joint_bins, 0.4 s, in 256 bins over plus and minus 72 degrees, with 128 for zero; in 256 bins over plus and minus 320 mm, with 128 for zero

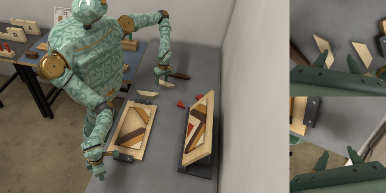R joints 45 -21 48 104 71 150 -1, 425 -363 95, -1 0 -100, 89 -45 -1, 60. L joints 45 82 -73 134 88 -83 59, 276 332 66, 0 -4 -100, -34 -94 3, 60. Torso joints 394. Base. Camera 867 -592 1063, -43 54 -72, 78 62 0

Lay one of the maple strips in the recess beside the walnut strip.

128 128 128 128 128 128 128 140 123 136 127 124 124 139 156 140 128 128 128 128
